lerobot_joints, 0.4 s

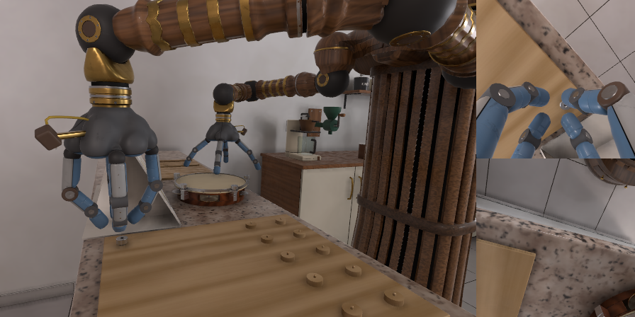R joints 77 88 -99 132 82 -82 -7, 497 -342 909, 2 3 -100, 46 89 4, 195, tips 0 -137 159, 138 0 162, 0 139 161, -138 0 162. L joints 23 93 -100 59 100 -82 -142, 867 167 946, -2 -4 -100, 100 6 -2, 27, tips 0 24 178, 24 0 179, 0 -23 178, -24 0 179. Torso joints 284. Base. Camera 864 655 1121, -39 -91 -16, -92 39 3
{"right_j1.pos": 76.6, "right_j2.pos": 87.9, "right_j3.pos": -99.2, "right_j4.pos": 131.9, "right_j5.pos": 82.3, "right_j6.pos": -82.4, "right_j7.pos": -7.1, "right_grip.pos": 100, "right_thumb_x.pos": 0.0, "right_thumb_y.pos": -137.1, "right_thumb_z.pos": 158.9, "right_index_x.pos": 138.2, "right_index_y.pos": -0.1, "right_index_z.pos": 162.0, "right_middle_x.pos": 0.1, "right_middle_y.pos": 139.1, "right_middle_z.pos": 161.0, "right_ring_x.pos": -137.9, "right_ring_y.pos": 0.1, "right_ring_z.pos": 161.8, "left_j1.pos": 23.3, "left_j2.pos": 92.8, "left_j3.pos": -99.8, "left_j4.pos": 58.9, "left_j5.pos": 99.8, "left_j6.pos": -82.5, "left_j7.pos": -141.7, "left_grip.pos": 14, "left_thumb_x.pos": 0.0, "left_thumb_y.pos": 23.7, "left_thumb_z.pos": 178.5, "left_index_x.pos": 23.7, "left_index_y.pos": -0.3, "left_index_z.pos": 178.6, "left_middle_x.pos": 0.0, "left_middle_y.pos": -23.3, "left_middle_z.pos": 178.5, "left_ring_x.pos": -23.6, "left_ring_y.pos": 0.0, "left_ring_z.pos": 178.7, "t1.pos": 283.6, "forward.pos": 0.0, "left.pos": 0.0, "turn_left.pos": 0.0}

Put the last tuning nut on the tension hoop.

{"right_j1.pos": 75.2, "right_j2.pos": 88.8, "right_j3.pos": -99.3, "right_j4.pos": 131.6, "right_j5.pos": 82.9, "right_j6.pos": -83.8, "right_j7.pos": -6.1, "right_grip.pos": 100, "right_thumb_x.pos": 0.0, "right_thumb_y.pos": -137.7, "right_thumb_z.pos": 158.8, "right_index_x.pos": 138.5, "right_index_y.pos": -0.1, "right_index_z.pos": 161.7, "right_middle_x.pos": -0.1, "right_middle_y.pos": 133.1, "right_middle_z.pos": 165.0, "right_ring_x.pos": -138.5, "right_ring_y.pos": 0.1, "right_ring_z.pos": 162.2, "left_j1.pos": 23.2, "left_j2.pos": 92.0, "left_j3.pos": -98.8, "left_j4.pos": 59.4, "left_j5.pos": 102.6, "left_j6.pos": -81.1, "left_j7.pos": -141.6, "left_grip.pos": 14, "left_thumb_x.pos": 0.0, "left_thumb_y.pos": 23.3, "left_thumb_z.pos": 178.3, "left_index_x.pos": 23.6, "left_index_y.pos": -0.2, "left_index_z.pos": 178.6, "left_middle_x.pos": 0.1, "left_middle_y.pos": -23.3, "left_middle_z.pos": 178.7, "left_ring_x.pos": -23.6, "left_ring_y.pos": -0.2, "left_ring_z.pos": 178.4, "t1.pos": 278.7, "forward.pos": 0.1, "left.pos": 0.0, "turn_left.pos": 0.0}
